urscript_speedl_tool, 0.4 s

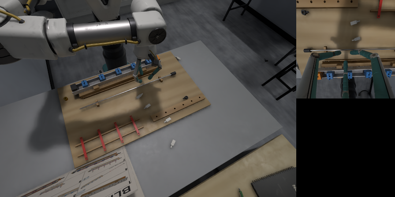R -3 535 411, -2 100 0, -100 -2 9, 36, tips 0 -24 200, 21 12 199, -21 12 199. Base. Camera 607, 3 87 49, 100 -3 0

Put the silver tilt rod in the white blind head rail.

speedl(in_tool([0.013, -0.009, 0.034, 0.00, 0.00, -0.02]), a=5)
rq_move(211)
set_thumb([0.000, 0.009, 0.000])
set_index([-0.006, -0.005, 0.000])
set_middle([0.008, -0.004, 0.000])
set_base([0.000, 0.000, 0.000])
